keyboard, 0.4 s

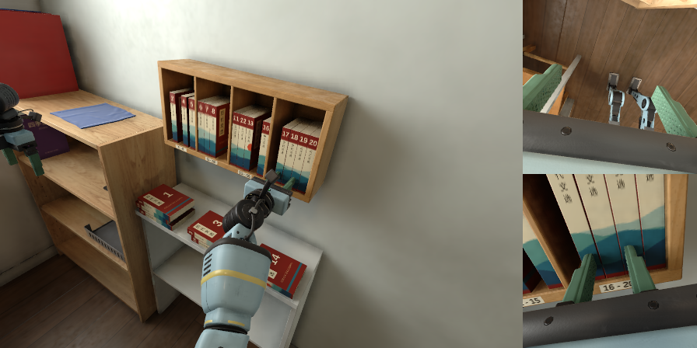R 107 364 585, 50 0 87, 87 0 -50, 36. L -679 463 670, 0 100 0, 93 0 -36, 110. Base. Camera 685, 6 52 85, 99 -12 0

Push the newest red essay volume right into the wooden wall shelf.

R> a6 f1 s9
